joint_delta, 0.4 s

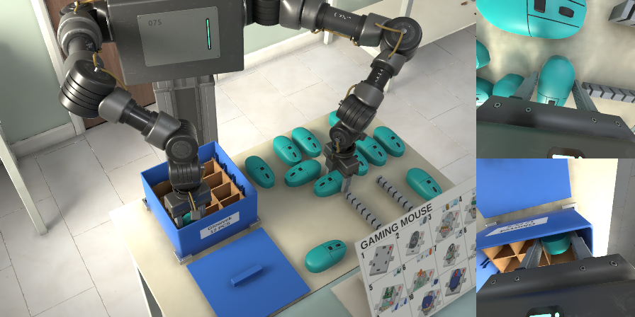R joints 103 -1 -127 86 -54 16 -23, 533 -46 930, -1 -1 -100, 36 -93 1, 54. L joints 85 61 -117 113 -62 -13 68, 399 410 841, -1 -1 -100, 95 31 -1, 66. Torso joints 784. Base. Camera 1390 -48 2078, -67 11 -73, 18 98 -2

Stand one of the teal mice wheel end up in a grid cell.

R496499498497502498498490 L496500500499503497499500 B500500500
